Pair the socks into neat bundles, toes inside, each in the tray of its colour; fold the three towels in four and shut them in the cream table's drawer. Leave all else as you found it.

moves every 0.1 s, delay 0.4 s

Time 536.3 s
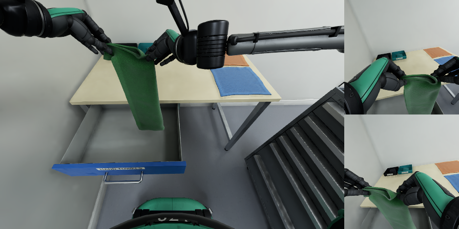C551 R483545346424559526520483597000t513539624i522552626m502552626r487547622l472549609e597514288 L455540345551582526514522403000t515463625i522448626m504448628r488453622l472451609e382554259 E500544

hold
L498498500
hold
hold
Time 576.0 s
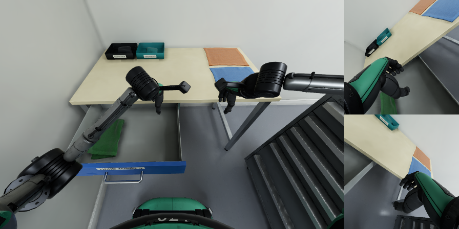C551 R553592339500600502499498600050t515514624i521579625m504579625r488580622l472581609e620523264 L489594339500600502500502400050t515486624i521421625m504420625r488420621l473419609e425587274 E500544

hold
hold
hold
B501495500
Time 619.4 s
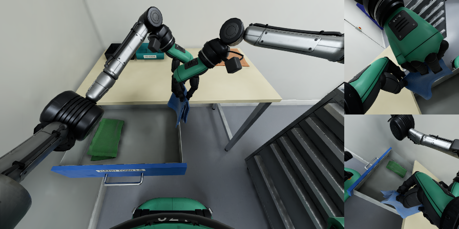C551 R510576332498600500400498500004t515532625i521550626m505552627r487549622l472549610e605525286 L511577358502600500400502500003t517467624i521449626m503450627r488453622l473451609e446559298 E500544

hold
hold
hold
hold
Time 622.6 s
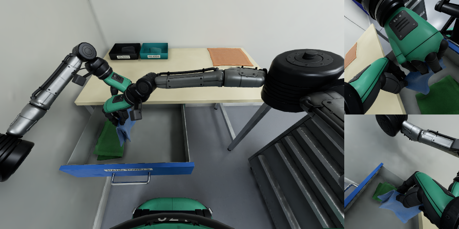C551 R447599321478598500402478499004t515533625i522551626m505553627r487550623l472549610e561538303 L447600346481598500402481500003t517468625i521449626m503451626r488453622l473451609e403569277 E500544

R485524498500500505500 L484523500501500505500
R489519499 L488518500t504456477
R492514499501500502500i496473486 L492512501500500502500
R496507499m500483491 L496506501
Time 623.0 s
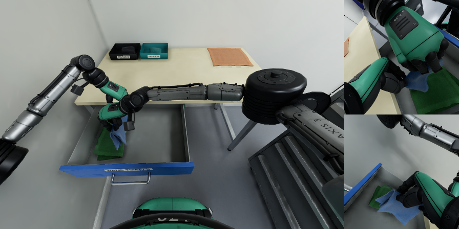C551 R437608321472596500404472499004t515533625i522551626m505553627r487550623l472549610e553547301 L438610346475597500403475500003t517468625i521449626m503451626r488453622l473451609e400570273 E500544

R499503499500500501500 L499502501500500501500
L500499500
Rr502492496
hold
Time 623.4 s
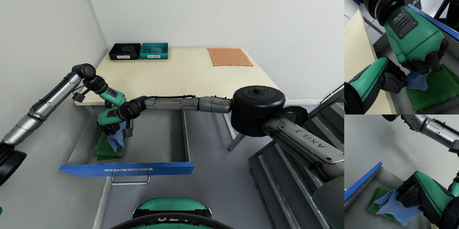C551 R433615321468595500405468499004t515533625i522551626m505554628r487550623l472549610e549555299 L433617346471596500404471499003t517468625i521449626m503451626r488453622l473451609e399571272 E500544

hold
hold
hold
hold
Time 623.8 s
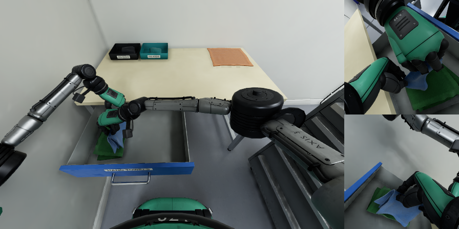C551 R433615321468595500405468499004t515533625i522551626m507553628r487549622l472549610e548556299 L433617346471596500404471499003t517468625i521449626m503451626r488453622l473451609e399571272 E500544

hold
hold
hold
hold
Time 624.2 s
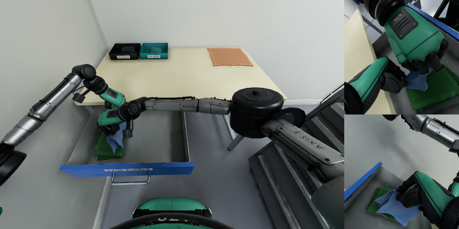C551 R433615321468595500405468499004t515533625i522551626m507553628r487549622l472549610e548556299 L433617346471596500404471499003t517468625i521449626m503451626r488453622l473451609e399571271 E500544

hold
R501503499 L501502501
R502506499 L502505501
R503511499 L503510501
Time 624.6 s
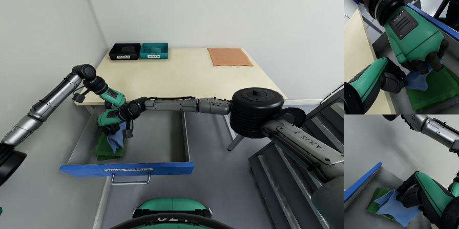C551 R433615321468595500405468499004t515533625i522551626m507553628r487549622l472549610e548556299 L433617346471596500404471499003t517468625i521449626m503451626r488453622l473451609e399571271 E500544

R505513499 L505512501
R507515499 L507514501
R509515499 L509514501
R511514499e509506498 L511512501
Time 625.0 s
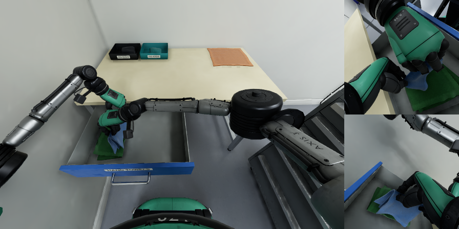C551 R433617321468595500405468499004t515533625i522551626m507553628r487549622l472549610e548557298 L433618346471596500404471499003t517468625i521449626m503451626r488453622l473451609e400571272 E500544

R513511498e511504500 L513509501
R516508499e514503500 L515506501
R519507499e517503499 L518505501
R520506499 L520505501
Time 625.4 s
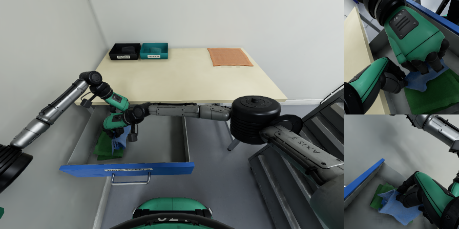C551 R435622321468595500405468499004t515533625i522551626m507553628r487549622l472549610e549561297 L436624346471596499404471499003t517468625i521449626m503451626r488453622l473451609e401573272 E500544

R520507498 L520505501
R519507498 L519506501
R519508499 L518506501
R518509498 L517508501
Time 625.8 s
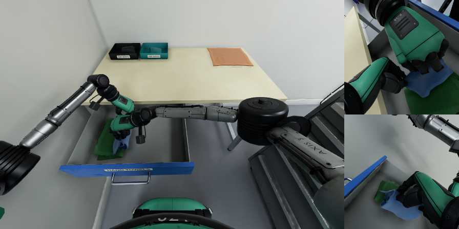C551 R442625321468595500405468499004t515533625i522551626m507553628r487549622l472549610e554562297 L442627346471596499404471499003t517468625i521449626m503451626r488453622l473451609e404575272 E500544

R517510498 L517508501
R517511498 L517509501501500499500
R517512498499500499500 L517509501
R517512499 L515510501
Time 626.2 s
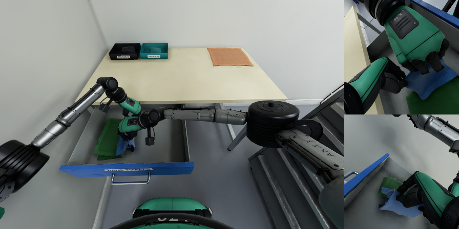C551 R449628321468595500405468499004t515533625i522551626m507553628r487549622l472549610e561564296 L449630346471596499404471499003t517468625i521449626m503451626r488453622l473451609e407577274 E500544

R516512498e510503497 L516510501
R516512498500500499500e510503497 L515510501500500499500
R515512498e510504496 L515510501
R515512498 L514511501500500499500
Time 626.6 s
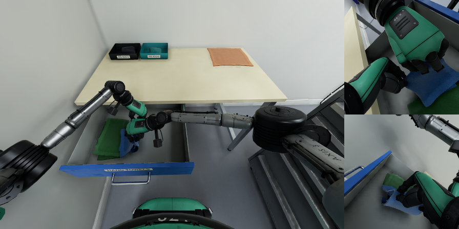C551 R455632321468595500405468499004t515533625i522551626m507553628r487549622l472549610e566566294 L455634346472596500404472499003t517468625i521449626m503451626r488453622l473451609e411579275 E500544

R515513498500500498500 L515511501
R515513498 L515511501501500498500
R515513498499500498500 L514511501
R514514498 L514512501500500498500
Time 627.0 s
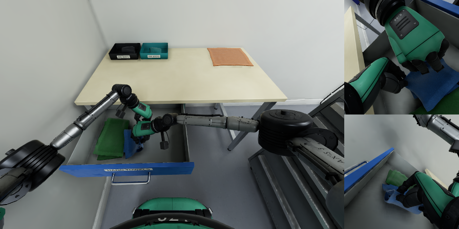C551 R461637321469595500405469499004t515533625i522551626m507553628r487549622l472549610e570568293 L461638346473596499404472499003t517468625i521449626m503451626r488453622l473451609e415580276 E500544

R514514499500500498500 L513512501
R514515499 L513512501500501498500
R514515498500499498500 L513512501
R512514498 L512512501501500499500
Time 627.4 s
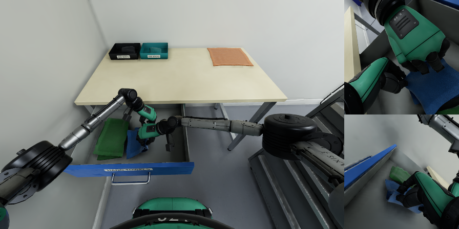C551 R466641321471596500404471500004t515533625i522551626m507553628r487549622l472549610e573570291 L467643346474597500403474499003t517468625i521449626m503451626r488453622l473451609e418582276 E500544

R511512499499500499500 L510510501501500499500
R509510498 L507508501
R507507498500500499500 L506506501
R504504498
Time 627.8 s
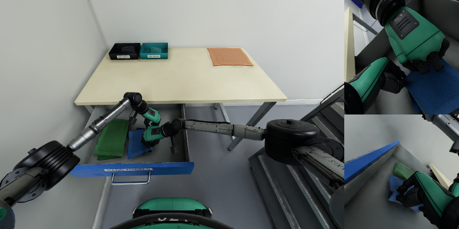C551 R471647321473596500404473499004t515533625i522551626m507553628r487549622l472549610e575572289 L472649346476597499403476500003t517468625i521449626m503451626r488453622l473451609e422584277 E500544

R502503498500500499500
hold
hold
hold
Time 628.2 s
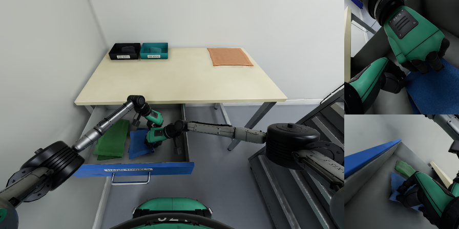C551 R474650321474596500404474499004t515533625i522551626m507553628r487549622l472549610e576574287 L474652346477597500403477500003t517468625i521449626m503451626r488453622l473451609e425585277 E500544

R502501498t505540480i497477489m498486492r501496498l499502500 L501499501t503461481i497522489m502511493r500498500l499498500
Rt502521491i498494496m498499496r500508500l497510501 L501499501500500499500t501479492i499506497m501497498r499489501l498491501
R504501499t501498499i499513500m498513500r500515500l499518501 L502499501t499502498i500487500m500483499r499479501l499479501
R504500499500500499500t501488500i500519500m501515499r500519500l500520500 L503499501t498511500i499481500m501481500r499480501l500478500
R504500500500500498500t501485500i500519498m501515498r501514499 L505499500500500499500t498515500i499480499m502485498r501489499
R504499500t501487500i500514498m500510498r501510499l501507499 L505499499t498513501i499486499m501489500r501492499l501493499
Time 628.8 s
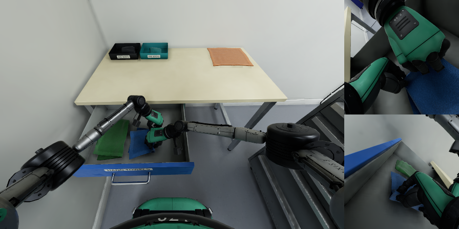C551 R474650321474597500403474499004t515533625i522551626m506553628r487549622l472549610e576574287 L474652346477597500403477500003t517468625i521449626m503451626r488453622l473451609e425585277 E500544

R504499500t500496500i500504499m500505499r500506500l501505499 L505499499500500498500t500504500i500496499m501495500
R504499500500500499500i500499501 L504499500
R504499501r500501500 L504499500t500498500i500502500r500499500
R504499501500500499500t500501500 L503500500500500499500
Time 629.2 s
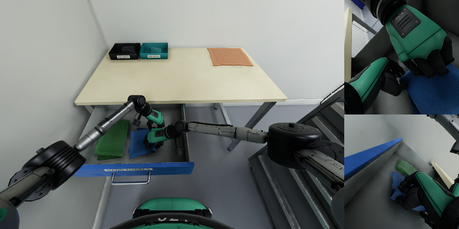C551 R475651321475597500403475499028t515525624i521569626m504567626r487567622l471570610e576574287 L475652347478598500402478500028t515475624i521432626m503433625r487432622l472428610e426585277 E500544

R503500500500500499500e501495503 L502500500i500501500
L501500500
L501499500
hold
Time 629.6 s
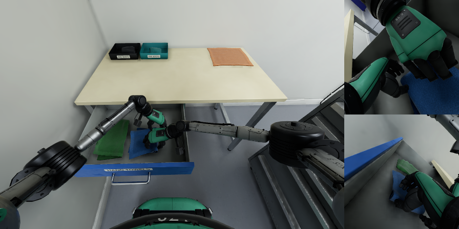C551 R477650321477597500403477499037t515521624i521573625m504572625r487572622l473574609e577573287 L477652346480598500402480499037t515479624i521427625m504428625r488427622l472426609e427585277 E500544

hold
R501495500 L500495500
R501491500500500499500 L500491500500500499500
R501485500500500498500 L499484500500500498500
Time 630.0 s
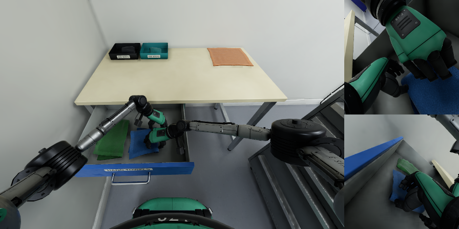C551 R478650321477597500403477499036t515521624i521572626m504572625r488572621l473574609e578572288 L478652346481598500402481499035t515478624i521428625m504428625r488428622l472426609e427585277 E500544

R501481499500500498500 L498481500500500498500
R502476500500501498500 L498476500500499497500
R504475500500502497500 L497475500500498497500
R507474501500504497500e509472509 L496476500500496497500e487495499
R509475500499505497500e510470508 L495477501500495497500
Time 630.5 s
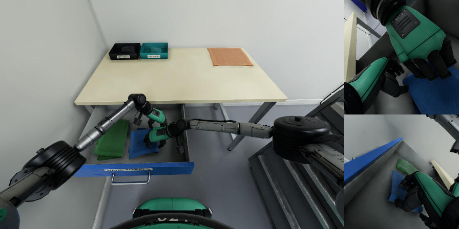C551 R478647321479598500402479499036t515521624i521572626m504572625r488572621l473574609e579569289 L478648346482598500402482500035t515478624i521428625m504428625r488428622l472426609e426585277 E500544

R513476500499505497500 L493478501500495497500
R515477500499505497500 L491478501500494497500
R519478500500506497500 L490480500500494497500
R521479500500506497500 L489481500500494498500
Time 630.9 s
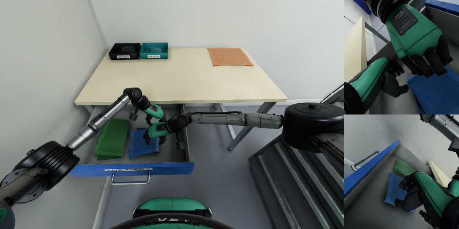C551 R480638321482598501402482502036t515521624i521572626m504572625r488572621l473574609e582560293 L477639347486599500401486497035t515478624i521428625m504428625r488428622l472426609e421583277 E500544

R522482500500505497500 L489484500500495498500
R521485500499504498500 L489486501500496498500
R516489500499503498500e512488495 L491491501500497498500
R512493500e509491496 L494494500500498499500
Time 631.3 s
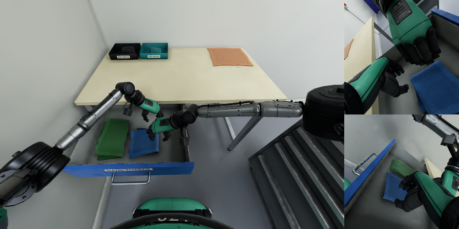C551 R486629321486599501401486509036t515521624i521572626m504572625r488572621l473575609e588549294 L474630347490599499401490489035t515478624i521428625m504428625r488428622l472426609e416582275 E500544

R506496500500501499500 L497497500
hold
hold
hold
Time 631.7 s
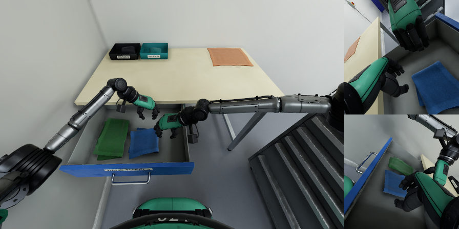C551 R494623321489599502402489516036t515521624i521572626m504572625r488572621l473575609e595543291 L470625347492600499402492483035t515478624i521428625m504428625r488428622l472426609e412581273 E500544

hold
hold
hold
hold
R500502501500499499500 L499498500500498499500
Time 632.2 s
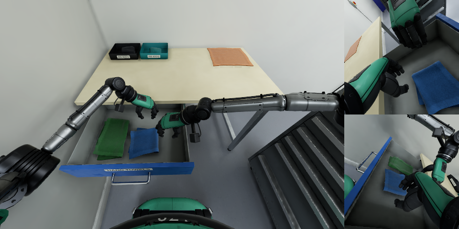C551 R496622321490599502402490516036t515521624i521572626m504572625r488572621l473575609e596541291 L469624347493600499402493483035t515478624i521428625m504428625r488428622l472426609e412581273 E500544

R500504502500498498500 L497495500500496499500
R500507504500497496500 L494492500501495499500
R500509506500496495500 L492489500501494499500
R500511508500495494500 L490487500501492498500
R499512508499494493500 L489485500500490498500
R499514507499494493500 L489485499500490498500
R499515506500494493500 L490485499500490498500
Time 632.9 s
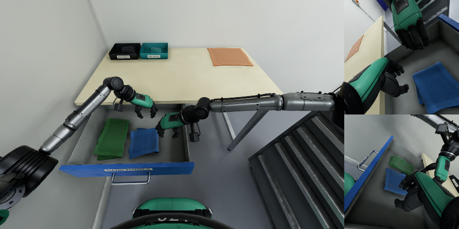C551 R496623322493600501401492514036t515521624i521572626m504572625r488572621l473575609e594542292 L468622347494600499403494478035t515478624i521428625m504428625r488428622l472426609e411581272 E500544

R500515505500494492500 L491485500501490498500
R500514505500494492500 L492485500501490498500
R499515504500495493500 L493486500501490498500
R499515503500495494500e483503506 L495486500500490498500
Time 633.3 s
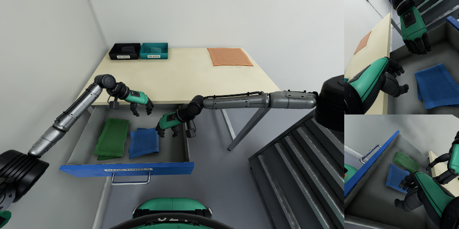C551 R496628325502600500400502507036t515521624i521572626m504572625r488572621l473575609e589544294 L464617347496600499406496467035t515478624i521428625m504428625r488428622l472426609e407580269 E500544

R500516501500497496500 L496486500500490499500
R501517501500499498500 L496486499501490499500
R501520500 L496486499501490499500
R500520500 L496486499500490500500
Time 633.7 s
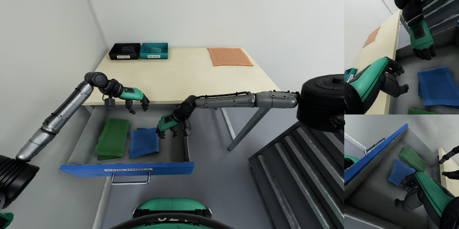C551 R496634327512599500401512499036t515521624i521572626m504572625r488572621l473575609e582547297 L461611347499600500411499454035t515478624i521428625m504428625r488428622l472426609e403580266 E500544

R500520501 L497487499500490500500
R500520501 L498487498500491500500
R501519500 L498488498500491499500
R501516500 L497488498501490499500
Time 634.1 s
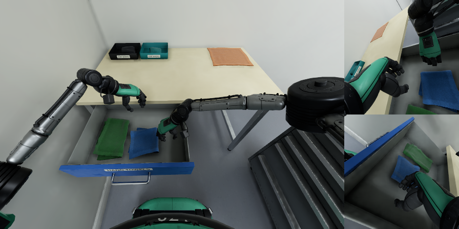C551 R496642327516599500401516496036t515521624i521572626m504572625r488572621l473575609e578550298 L460606347501600501419501442035t515478624i521428625m504428625r488428622l472426609e401579264 E500544

R500513500 L498488498501490499500
R499510500 L499488498500490500500
R495507499 L500488498500488500500
R491505500e490501502 L500489497500486500500
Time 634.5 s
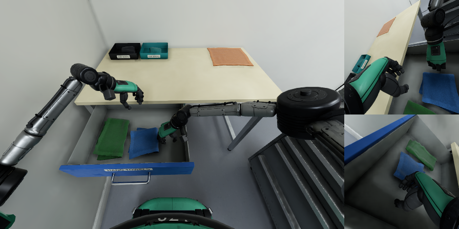C551 R496650328516599500401516496036t515521624i521572626m504572625r488572621l473575609e575555297 L459601346501600501427501432035t515478624i521428625m504428625r488428622l472426609e399578263 E500544

R486503500 L500490496500485500500
R483502500 L500491496500485500500
R483501500 L500493497500486500500
R483500500 L500495497500488500500
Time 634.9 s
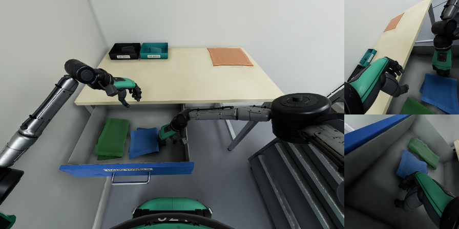C551 R496654328516599500401516496036t515521624i521572626m504572625r488572621l473575609e574559296 L458596346501600502438502421035t515478624i521428625m504428625r488428622l472426609e398578262 E500544

R485500500 L500496497500489500500
R486500499 L501497497500491500500
R489499500 L500499498500493500500
R492499500 L500499499500495500500
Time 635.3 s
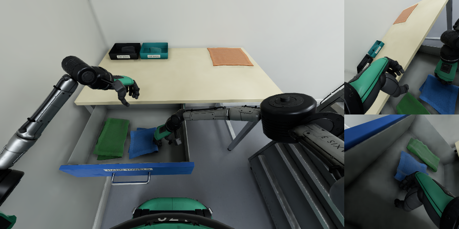C551 R489655328516599500401516496036t515521624i521572626m504572625r488572621l473575609e568559297 L458593344501600502456502410035t515478624i521428625m504428625r488428622l472426609e398578262 E500544

L500500499
hold
hold
hold
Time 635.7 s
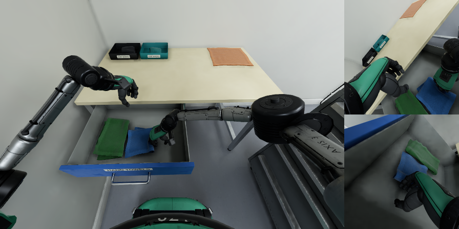C551 R484655327516599500401516496036t515521624i521572626m504572625r488572621l473575609e563561297 L458591343501600502468502405035t515478624i521428625m504428625r488428622l472426609e399579262 E500544

hold
R505495500t500497501i500504500m500503501r500504500l500504500 L501499500t500504500i500496500m500497500r500496500l500496500
R510490500t500496501i500505500m500505501r500505500l500505500 L501499501500499500500t500505500i500495500m500495500r500495500l500495500
R514481501500502501500t500496500m500504500e518482504 L503500501500498500500m500496500
R514472501500505501500e522476504 L503500501500497500500
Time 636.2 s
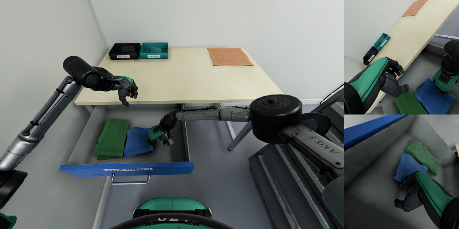C551 R483655328516599501401516496036t515521624i521572626m504572625r488572621l473575609e562561297 L458592343500600502470502405035t515478624i521428625m504428625r488428622l472426609e399579262 E500544

R513461503500508502500e525470504 L504499501
R511454503500510502500 L503499502500497500500
R511452505500511503500 L503500502500497500500
R511454506500512503500 L504500501500497500500
